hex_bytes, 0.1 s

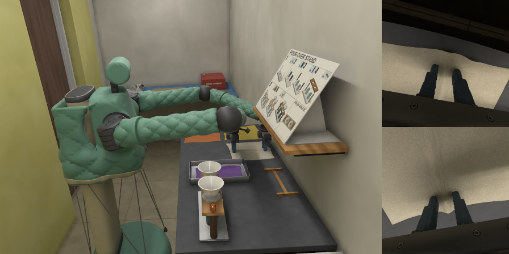R 224 793 1542, 0 100 0, 2 0 -100, 26. L 417 793 1545, 0 100 0, 2 0 -100, 26. Base. Camera 1626, -2 38 93, 100 6 0

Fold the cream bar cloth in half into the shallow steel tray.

800800800800800800C46800800800800800800C57800800800
